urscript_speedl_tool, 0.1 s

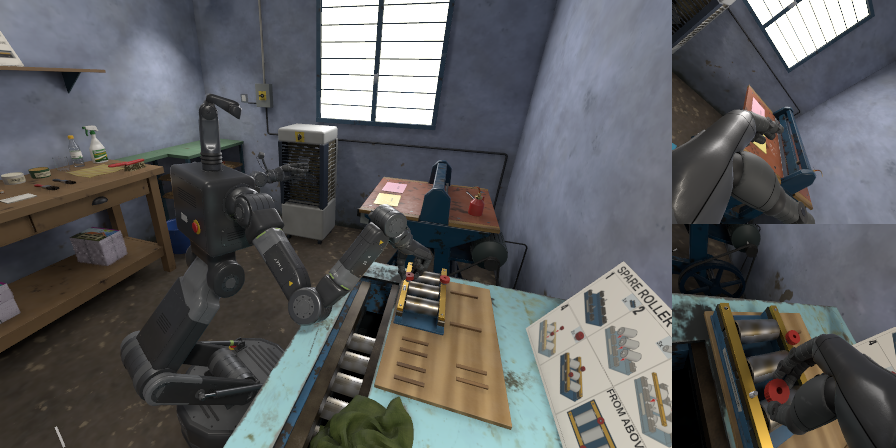R 232 519 786, 0 100 -1, 91 1 41, 21, tips 15 26 124, 24 64 126, 6 62 125, -10 43 56, -22 41 51. L -145 391 1481, 99 -10 -7, -8 -4 -100, 96, tips 15 12 123, 21 -106 124, 4 -106 125, -13 -107 122, -28 -104 102. Base. Camera 651, 1 42 91, 100 -3 0

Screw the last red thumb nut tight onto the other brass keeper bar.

speedl(in_tool([0.020, 0.003, 0.063, 0.00, 0.00, 0.00]), a=5) # right
rq_move(237) # right
set_thumb([0.000, 0.000, 0.000]) # right
set_index([0.000, 0.000, 0.000]) # right
set_middle([0.000, 0.000, 0.000]) # right
set_ring([0.000, 0.000, 0.000]) # right
set_little([0.000, 0.000, 0.000]) # right
speedl(in_tool([0.000, 0.000, 0.000, 0.00, 0.00, 0.00]), a=5) # left
rq_move(0) # left
set_thumb([0.000, 0.000, 0.000]) # left
set_index([0.000, 0.000, 0.000]) # left
set_middle([0.000, 0.000, 0.000]) # left
set_ring([0.000, 0.000, 0.000]) # left
set_little([0.000, 0.000, 0.000]) # left
set_base([0.000, 0.000, 0.00])
